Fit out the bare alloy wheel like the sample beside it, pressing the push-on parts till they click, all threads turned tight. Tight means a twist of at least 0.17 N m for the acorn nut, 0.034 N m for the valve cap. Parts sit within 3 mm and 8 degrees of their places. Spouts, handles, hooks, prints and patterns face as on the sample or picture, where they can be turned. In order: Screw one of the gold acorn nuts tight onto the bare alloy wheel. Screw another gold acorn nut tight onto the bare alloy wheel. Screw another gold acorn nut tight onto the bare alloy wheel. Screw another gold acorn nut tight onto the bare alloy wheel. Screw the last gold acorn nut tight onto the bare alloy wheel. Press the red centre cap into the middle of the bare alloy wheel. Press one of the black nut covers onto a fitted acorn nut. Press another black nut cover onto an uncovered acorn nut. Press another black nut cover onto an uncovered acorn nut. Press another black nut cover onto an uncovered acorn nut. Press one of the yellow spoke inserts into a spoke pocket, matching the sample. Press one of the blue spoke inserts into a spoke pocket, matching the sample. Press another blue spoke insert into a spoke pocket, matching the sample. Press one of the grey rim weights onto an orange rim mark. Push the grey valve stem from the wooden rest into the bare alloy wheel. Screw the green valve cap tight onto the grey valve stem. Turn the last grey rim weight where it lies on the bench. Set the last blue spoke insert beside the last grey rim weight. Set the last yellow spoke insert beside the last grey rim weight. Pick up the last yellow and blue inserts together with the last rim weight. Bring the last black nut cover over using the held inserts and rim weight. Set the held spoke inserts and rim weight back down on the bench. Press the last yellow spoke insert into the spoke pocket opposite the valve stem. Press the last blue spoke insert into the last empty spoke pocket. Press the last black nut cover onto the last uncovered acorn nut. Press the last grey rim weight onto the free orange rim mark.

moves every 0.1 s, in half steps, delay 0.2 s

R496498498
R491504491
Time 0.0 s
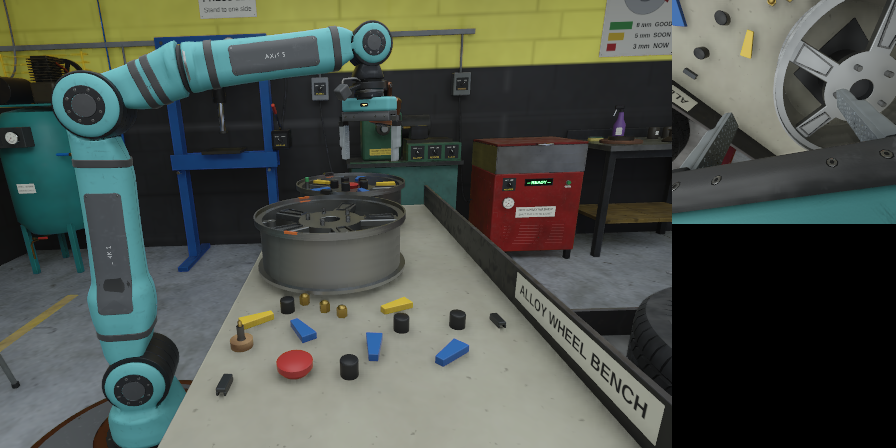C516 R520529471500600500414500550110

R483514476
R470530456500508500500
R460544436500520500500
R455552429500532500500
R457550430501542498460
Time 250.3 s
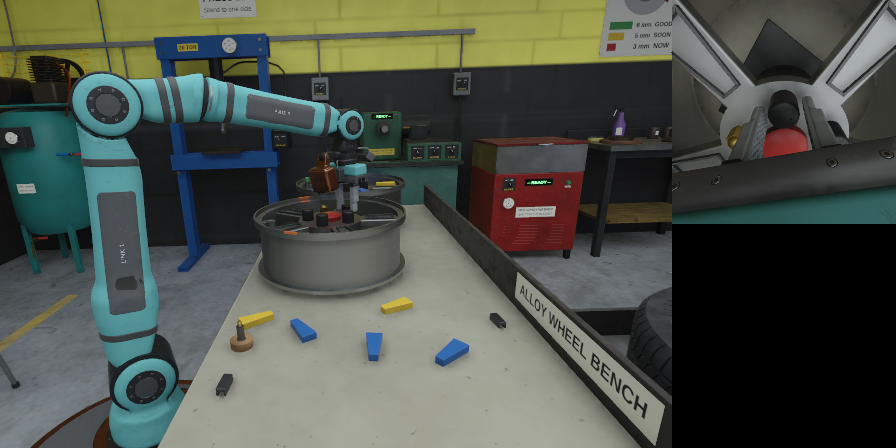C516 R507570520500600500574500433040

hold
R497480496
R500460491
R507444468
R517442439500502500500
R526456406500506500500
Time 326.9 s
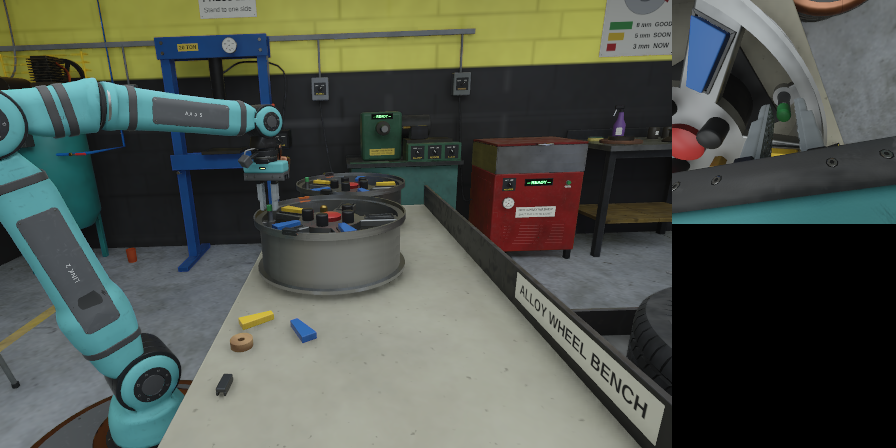C516 R454566511500600500402500522024

R501498498499362502500
R499498497499362502500
R498498499499362502500
R498498499500362500500
R498498499500360500500
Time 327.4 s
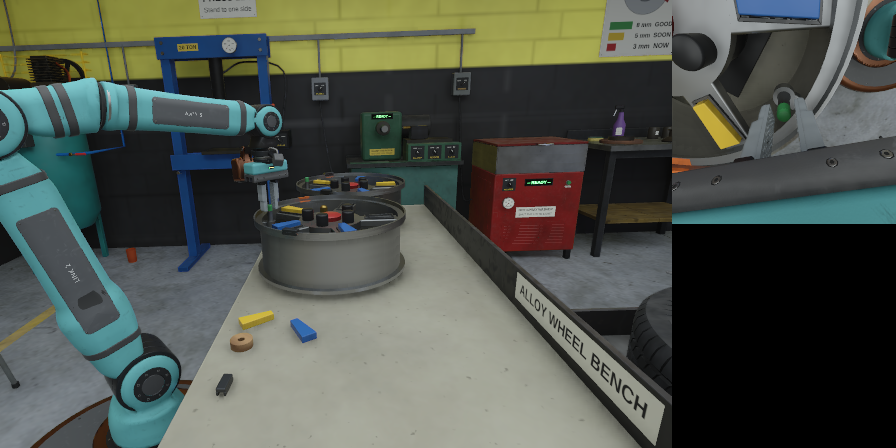C516 R454566511500600500437500422024

R499498497500366500500
R499498497500394500500
R501498498500428500500
R500498500500464500500
hold
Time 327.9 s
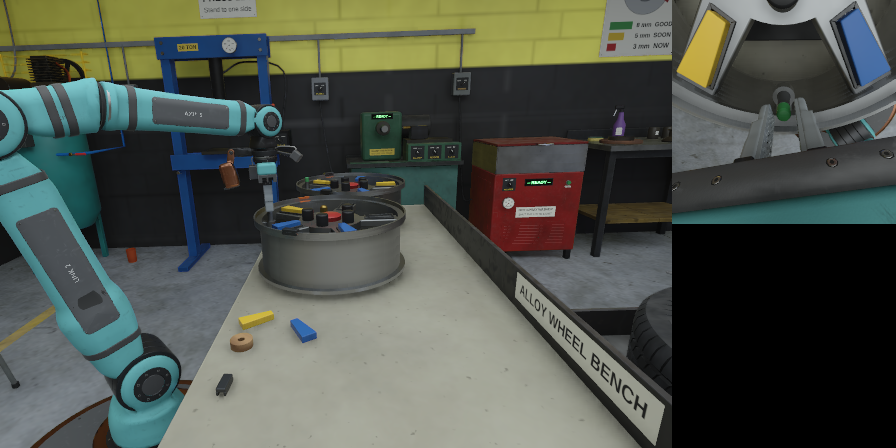C516 R454566511500600500522500402024

R498498499
R499498497500500500476
hold
hold
hold
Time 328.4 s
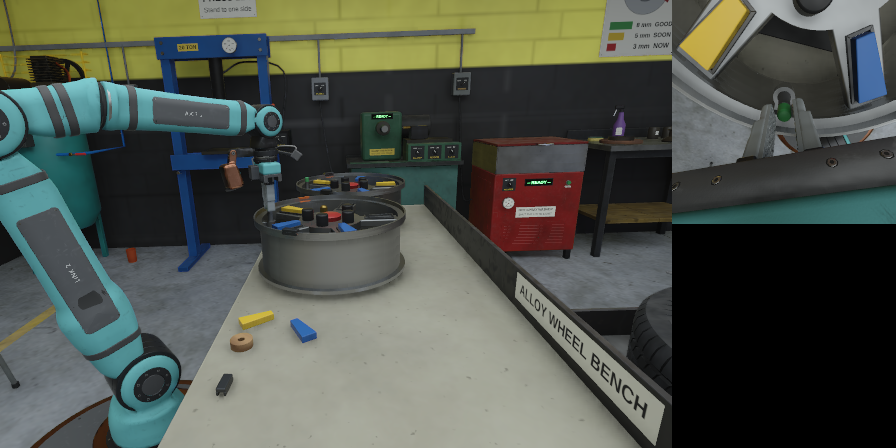C516 R454566511500600500544500410014

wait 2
R498498499500544500500
R498498499500590500500
R498498499500628500500
R498498499500636500500
R498498499500638500500
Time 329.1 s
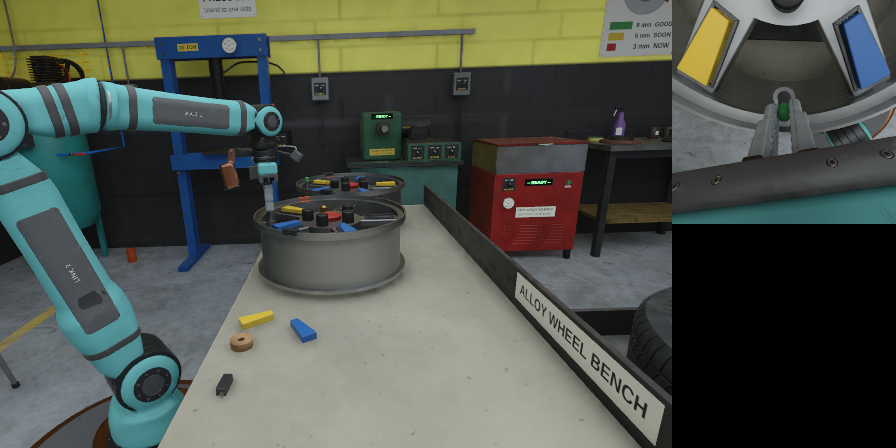C516 R454566511500600500516500401013

R498498499500638500500
R498498499500640500500
R498498499500640500500
R498498499500638500500
R498498499500638500500
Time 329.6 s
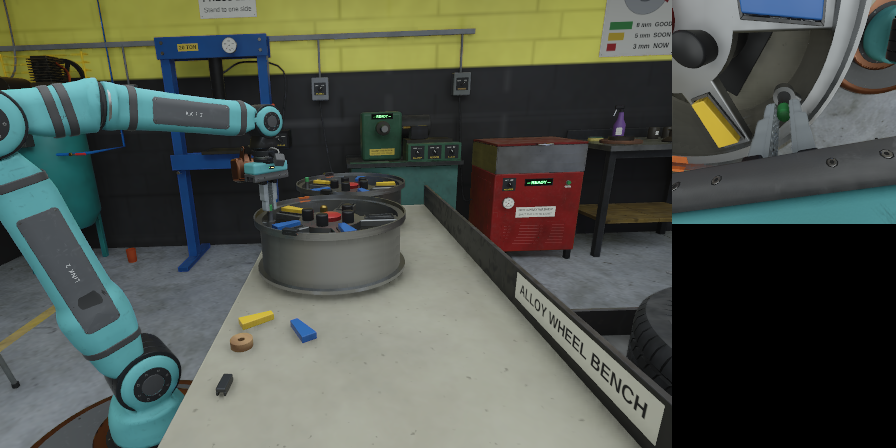C516 R454566511500600500425500434013

R498498499500638500500
R498498499500640500500
R498498499500640500500
R498498499500640500500
R498498499500638500500
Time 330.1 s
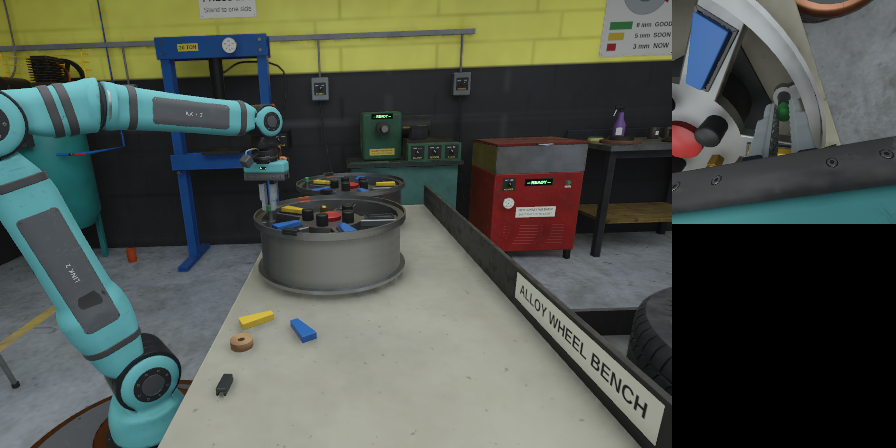C516 R454566511500600500404500528013

R498498499500638500500
R498498499501638498500
R498498499501640498500
R498498499500640500500
R499498497500638500500
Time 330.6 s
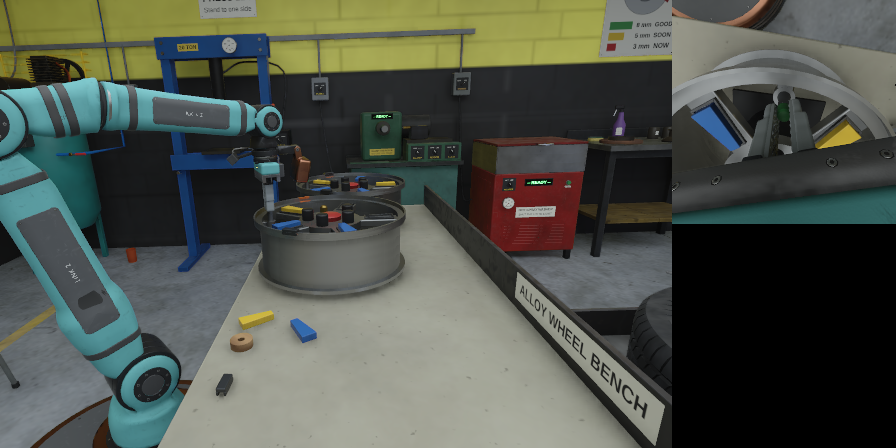C516 R454566511500600500473500596013

R499498497500638500500
R499498497500638500500
R499498497500640500500
R499498497500640500500
R499498497498638499500
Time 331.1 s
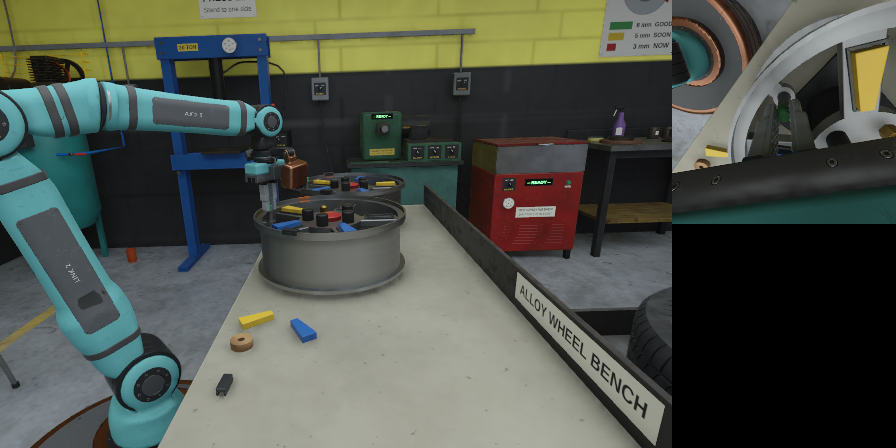C516 R454566511500600500567500574013

R499498497500638500500
R499498497500638500500
R499498497500634500500
R499498497498606499500
R499498497500572500510
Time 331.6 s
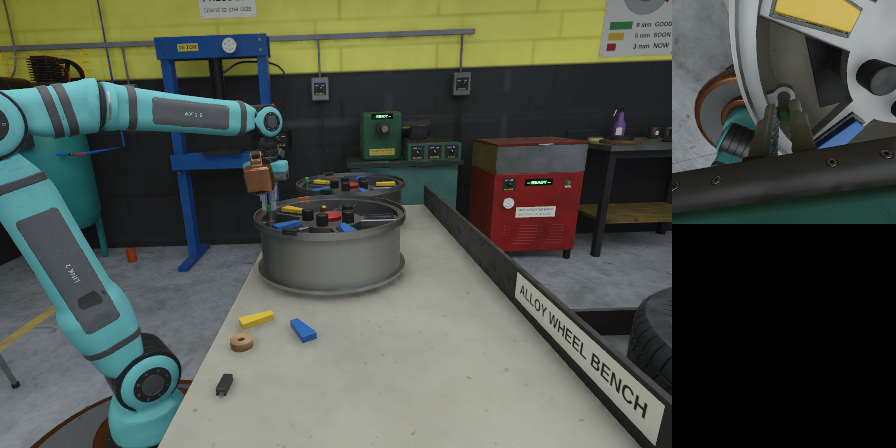C516 R454566511500600500599500483013

R499498497500536500500
hold
hold
hold
hold
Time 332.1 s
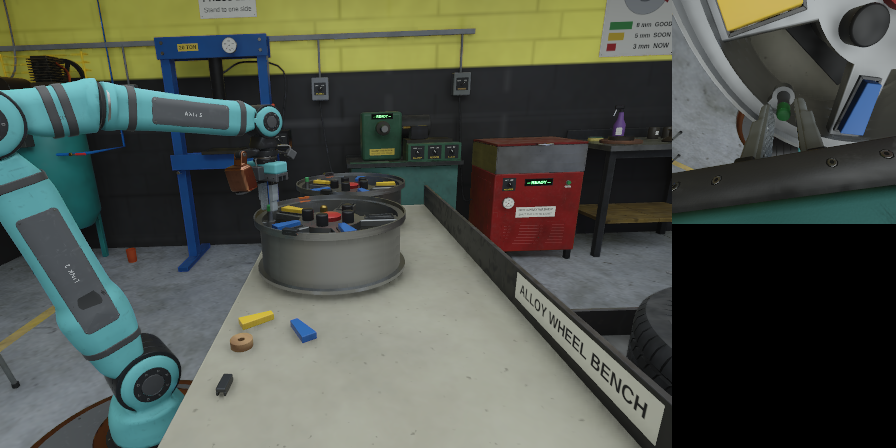C516 R454566511500600500583500444023

R498498499500456500500
R498498499500410500500
R498498499500374500500
R498498499500364500500
R498498499500362500500
R498498499500360500500
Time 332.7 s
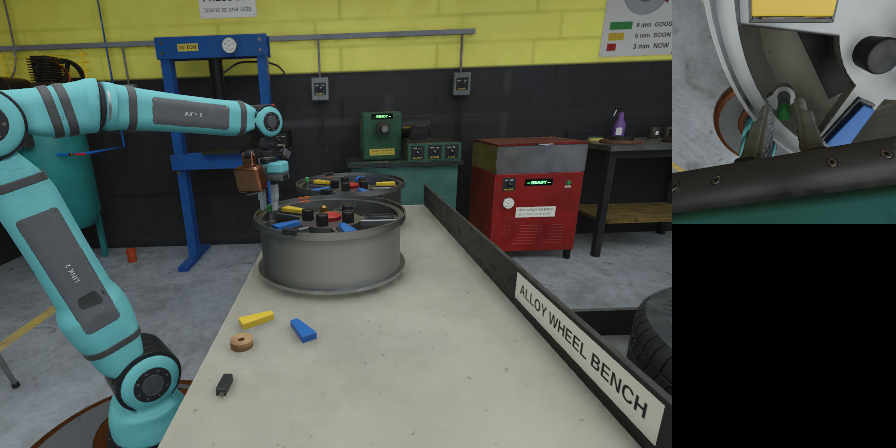C516 R454566511500600500596500470023

R499498497501360498500
R499498497501360498500
R499498497501362498500
R498498499500362500500
R500500500500362500500
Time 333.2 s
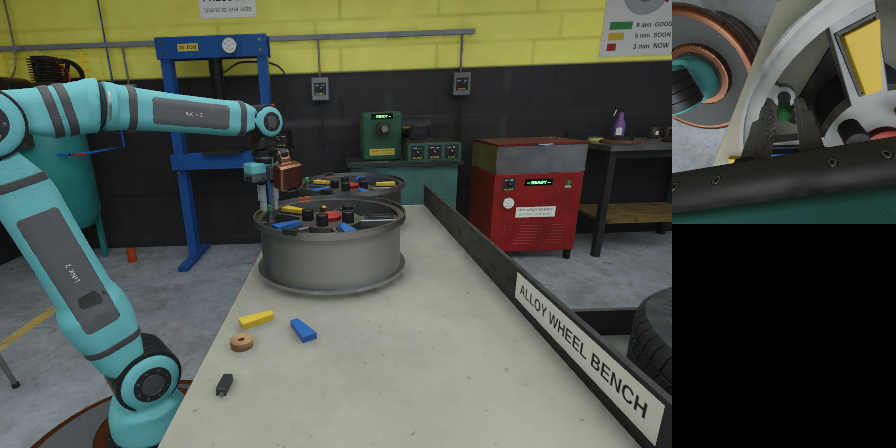C516 R454566511500600500569500572023

R500498500500360500500
R499498497500360500500
R499498497500360500500
R499498497502362501500
R498498499502362501500
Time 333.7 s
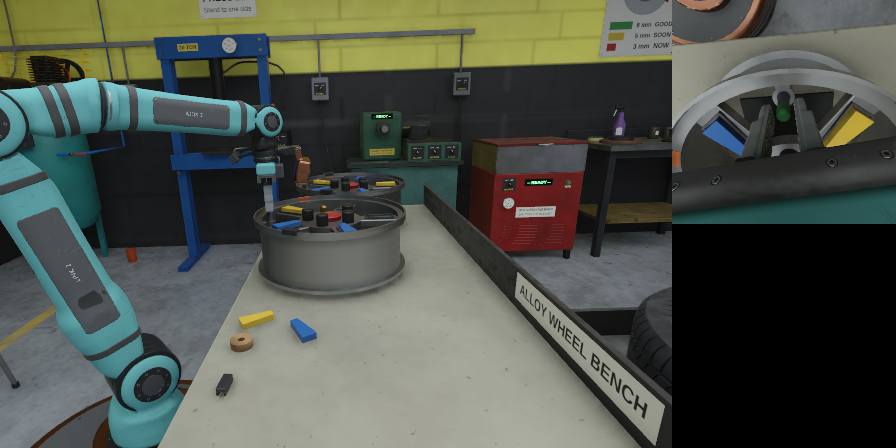C516 R454566512500600500486500599023

R498498499502362501500
R498498499500362500500
R499498497500360500500
R499498497500360500500
R499498497500360500500
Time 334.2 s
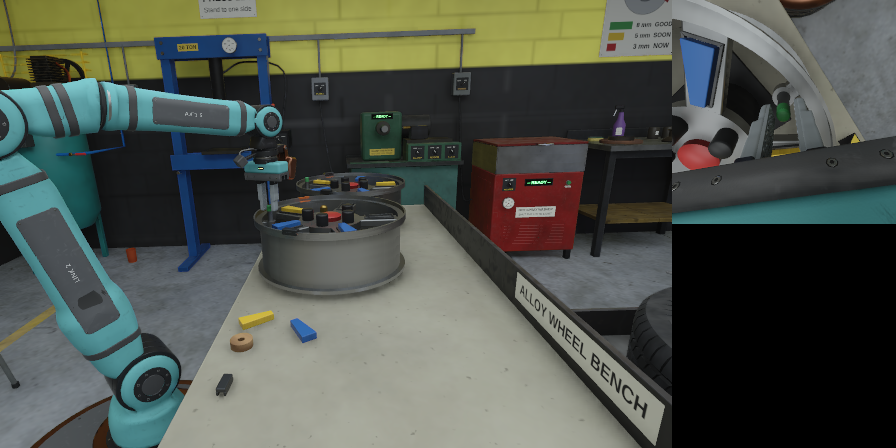C516 R454566511500600500405500531023

R498498499500362500500
R500498500500362500500
R500498500500362500500
R499498497499362502500
R499498497499362502500
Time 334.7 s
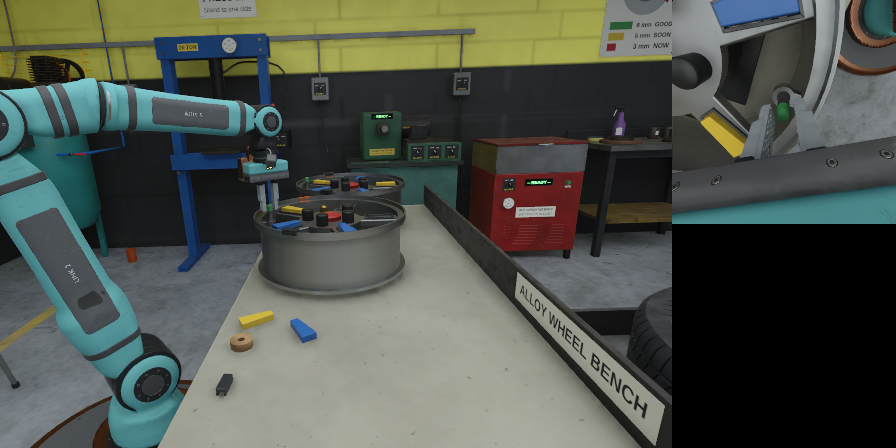C516 R454566511500600500417500444023

R499498497499360502500
R500498500500366500500
R498498499500394500500
R498498499500428500500
R499498497500464500500
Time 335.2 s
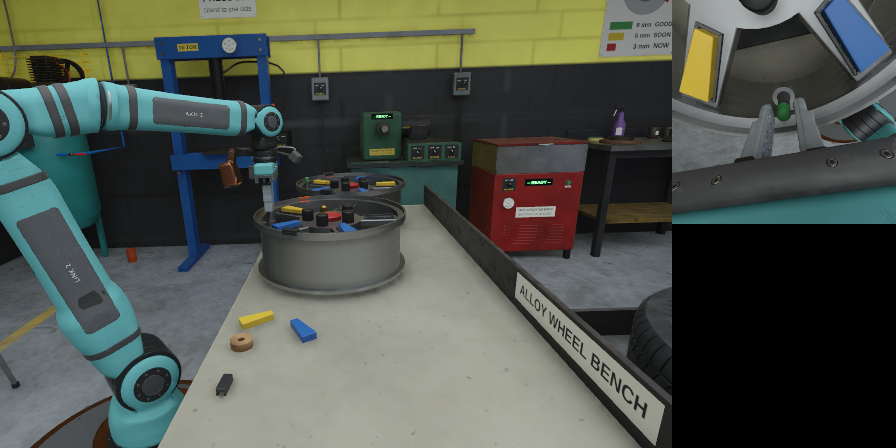C516 R454566511500600500503500400023

hold
hold
R498498499500500500477
hold
hold
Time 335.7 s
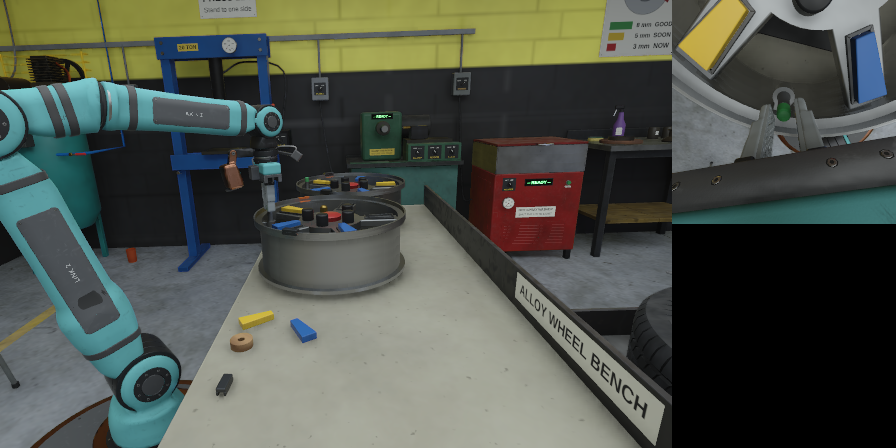C516 R454566511500600500544500410023

hold
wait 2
R498500499500544500500
R498500499500590500500
R498500499500628500500
R499500497500638500500
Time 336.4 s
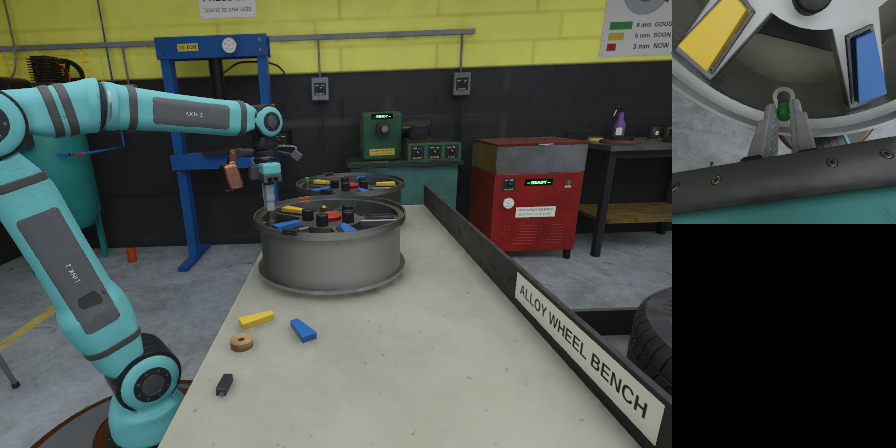C516 R454566511500600500540500408013

R499500497500638500500
R499500497501638498500
R499500497501638498500
R498500499501638498500
R498500499500640500500
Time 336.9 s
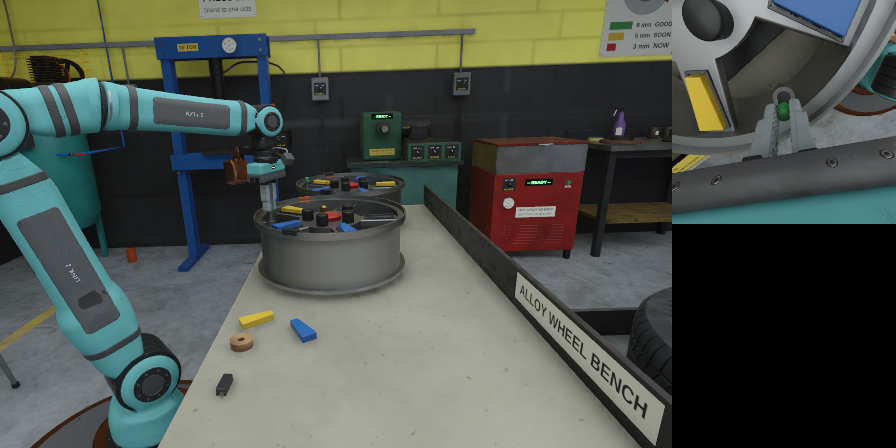C516 R454566511500600500448499414013

R498500499500640500500
R499500497500640500500
R499500497501638498500
R499500497500638500500
R499500497500638500500
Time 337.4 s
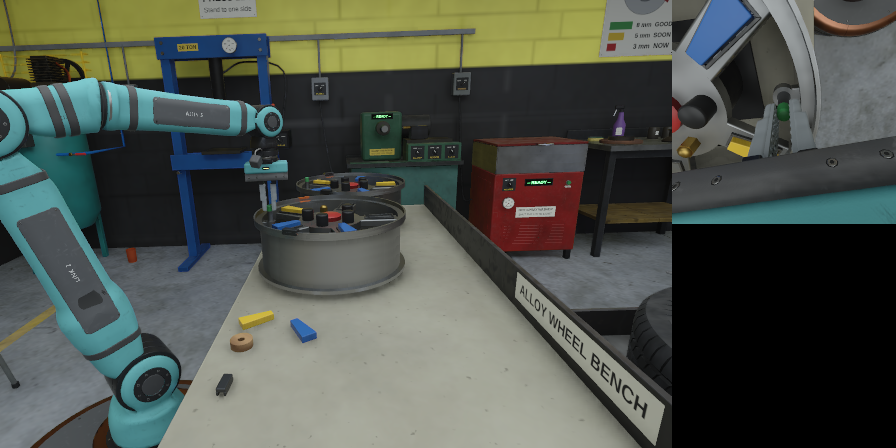C516 R454566511500600500400500499013

R499500497500640500500
R498500499498640499500
R498500499498640499500
R498500499500638500500
R499500497500638500500
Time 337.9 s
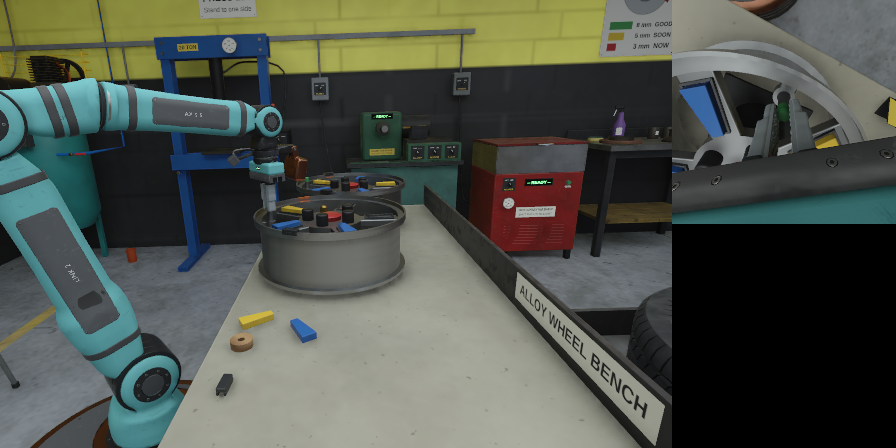C516 R454566511500600500446500584013

R499500497500638500500
R499500497500638500500
R498500499500640500500
R498500499500640500500
R498500499499640502500
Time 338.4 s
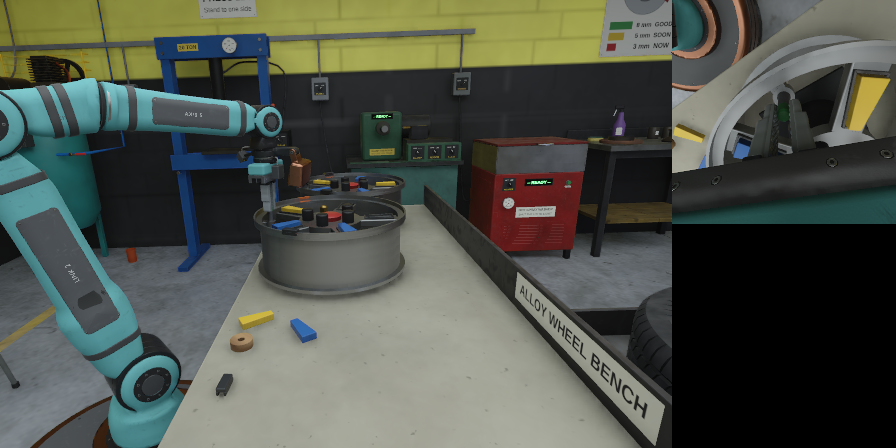C516 R454566511500600500542500591013

R498500499500638500500
R499500497500638500500
R499500497500640500500
R499498497500634500500
R498498499499600502500
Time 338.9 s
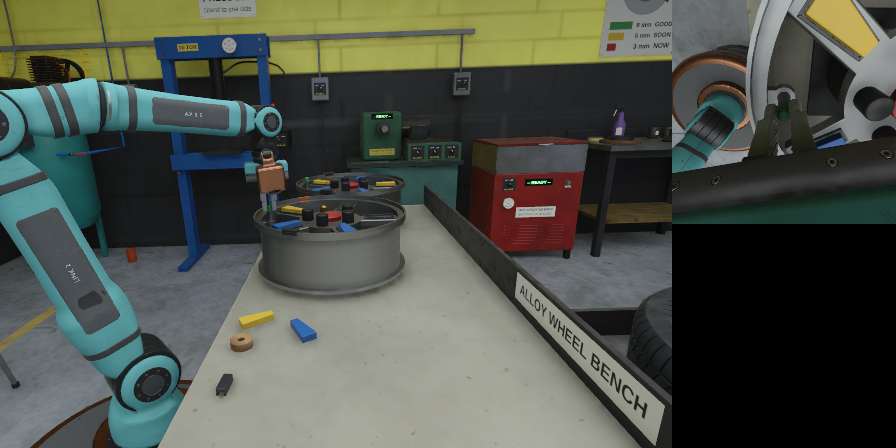C516 R454566511501600500599500514014

R498498499500560500500
R498498499500528500500
R499498497500516500500
R499498497500512500500
R499498497500512500510
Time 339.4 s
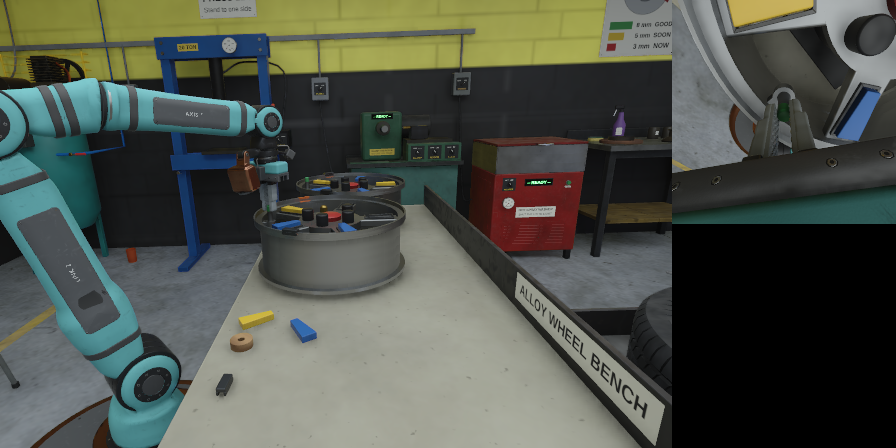C516 R454566511500600499587500452013

hold
hold
hold
hold
hold
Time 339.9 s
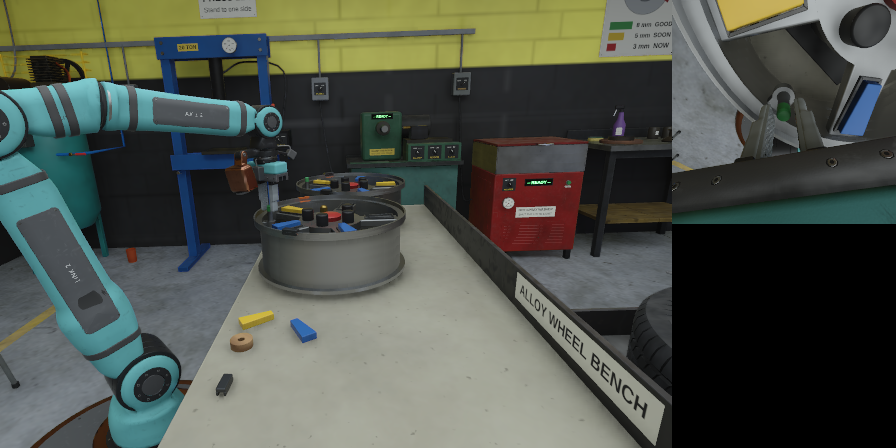C516 R454566511500600500583500444023

R498498499502460501500
R498498499502418501500
R498498499500382500500
R498498499500372500500
R498498499500372500500
R499498497500372500500
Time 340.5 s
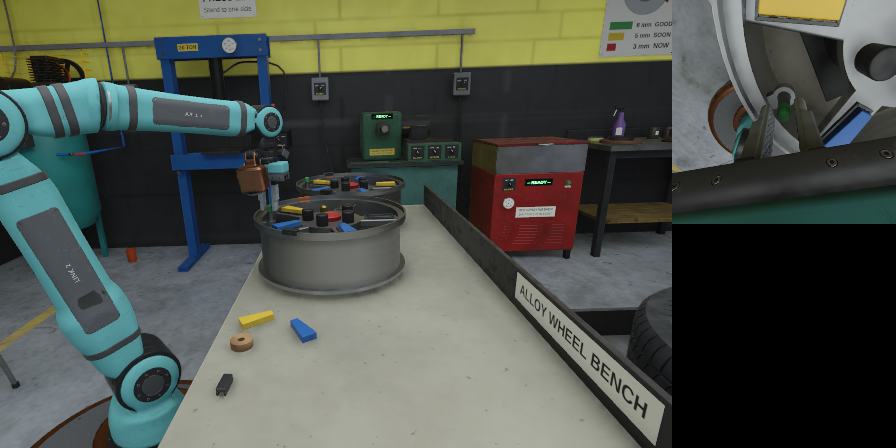C516 R454566511500600500597500477023

R499498497501372498500
R499498497501370498500
R498498499500370500500
R498498499500372500500
R500498500500372500500
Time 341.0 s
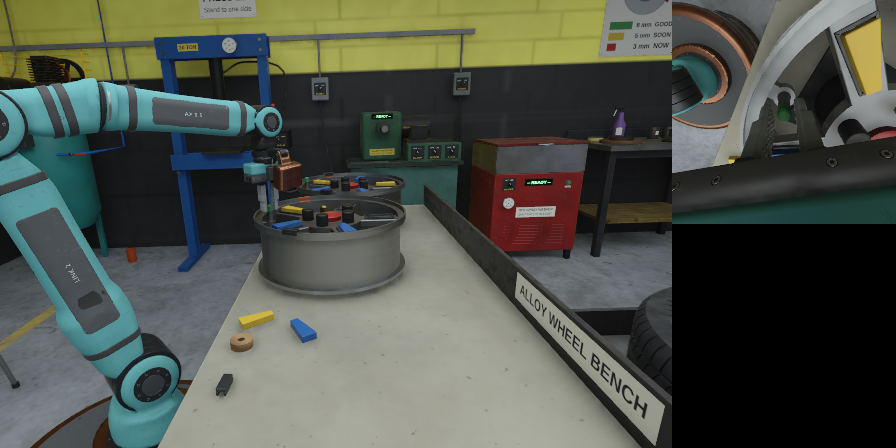C516 R454566511500600500576500565023

R499498497500372500500
R499498497500370500500
R499500497502372501500
R498498499502372501500
R498498499502376501500
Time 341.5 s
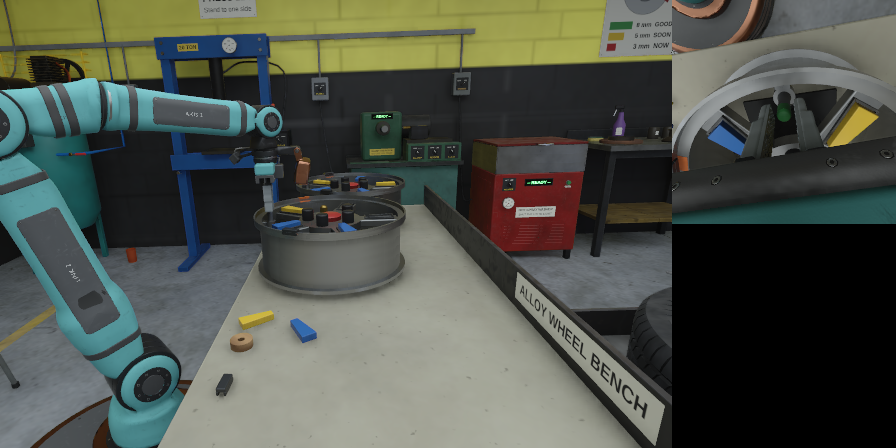C516 R454566511500600499483501599023

R498498499500400500500
R499498497500432500500
R499498497500466500500
hold
hold
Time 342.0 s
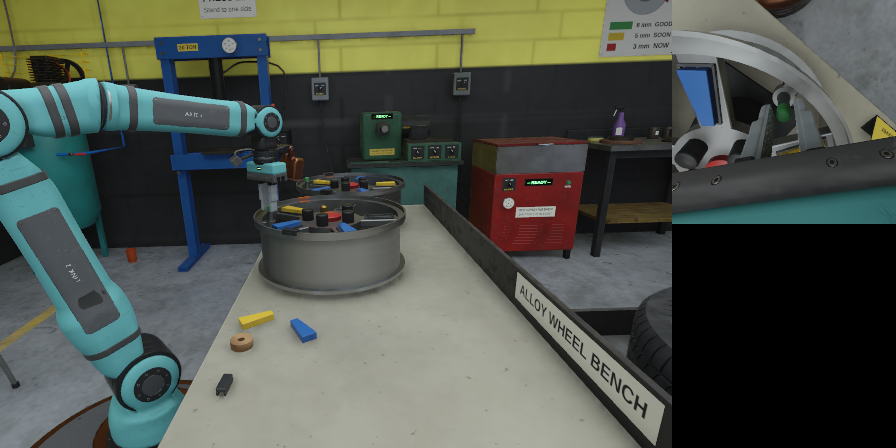C516 R454566511500600500421500562023

R500498500500500500477
hold
hold
hold
hold
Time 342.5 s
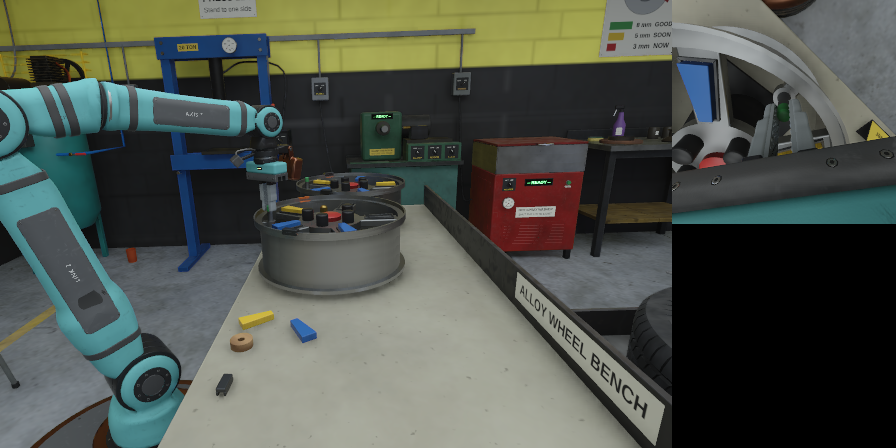C516 R454566511500600499420500559013

hold
R498498499501538498500
R498498499501578498500
R498498499501612498500
R499498497500618500500
R499498497500598500500
R498498499500574500500
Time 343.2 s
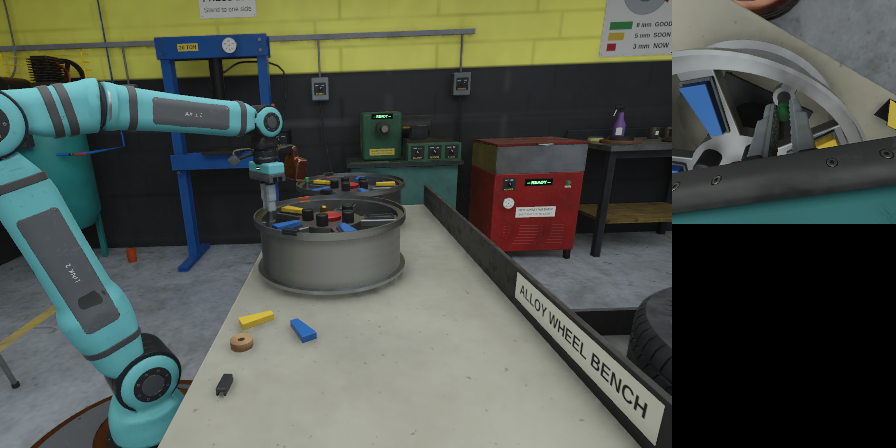C516 R454566511500600500436500577014

R498498499500552500500
R498498499500544500500
R498498499500542500500
R499498497500546500500
R499500497500568500500
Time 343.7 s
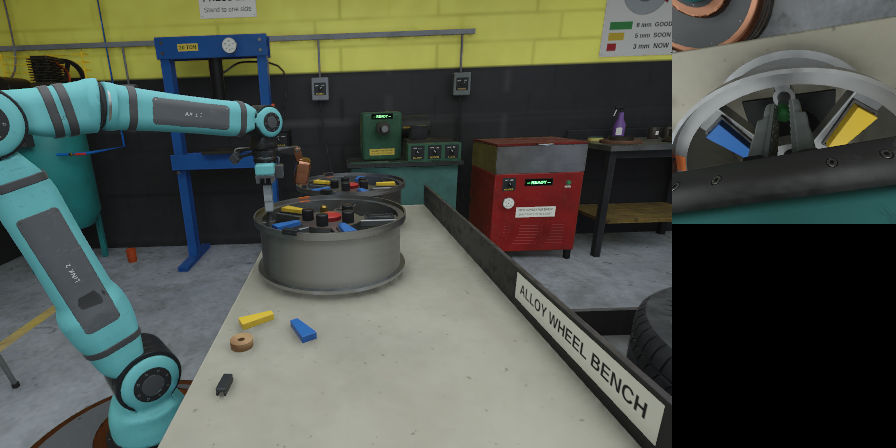C516 R454566511500600500494500600013

R499500497500594500500
R499500497500614500500
R499500497498616499500
R499498497498588499500
R499498497498554499500
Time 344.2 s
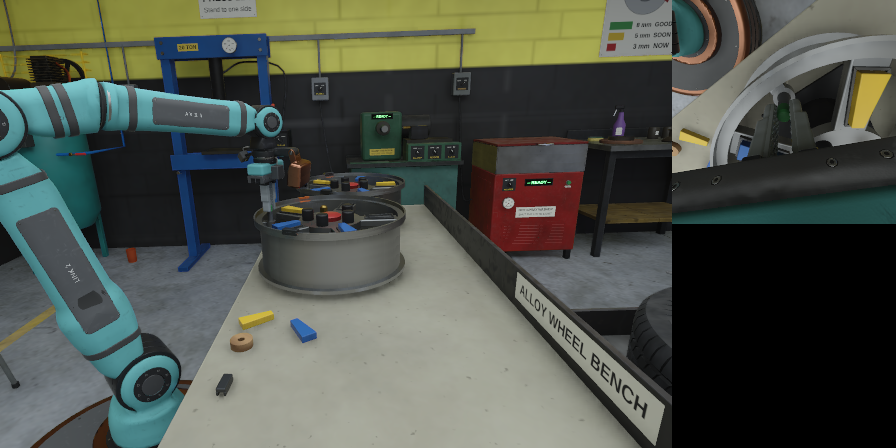C516 R454566511500600500545500589014

R499498497500526500500
R498498499500514500500
R498498499500512500500
R498498499500512500500
hold
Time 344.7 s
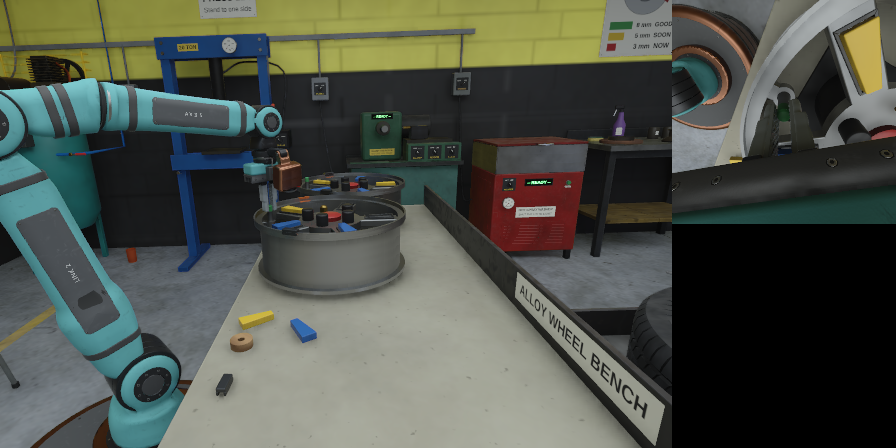C516 R454566511500600500578500563013

hold
hold
R499498497500524500500
R499498497500546500500
R499498497500566500500
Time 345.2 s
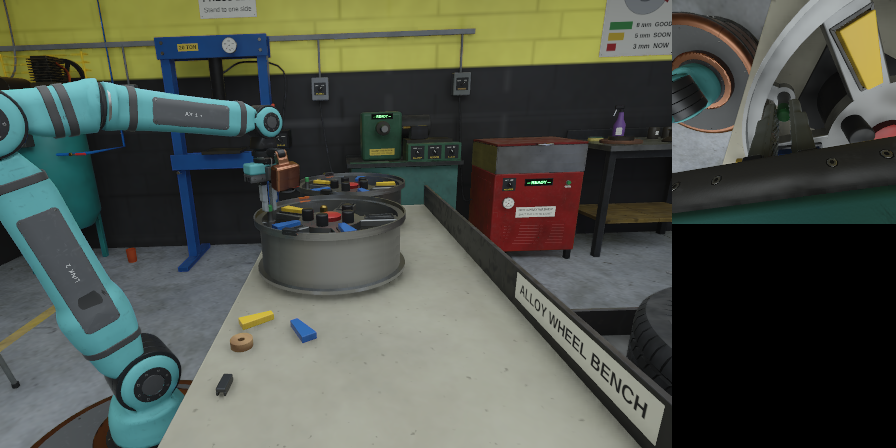C516 R454566511500600500581500559013

R498500499500568500500
R498500499500552500500
hold
hold
hold
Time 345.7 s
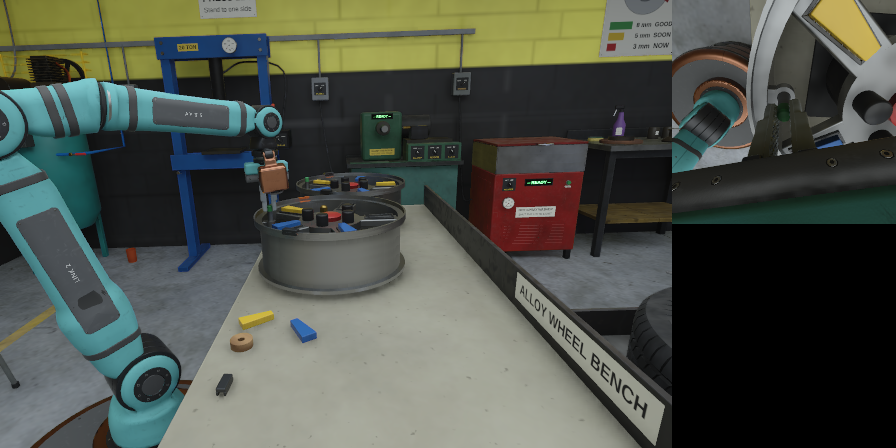C516 R454566511500600500596500528013

hold
R499498497500522500500
R499500497500546500500
R499500497500566500500
R498500499500568500500
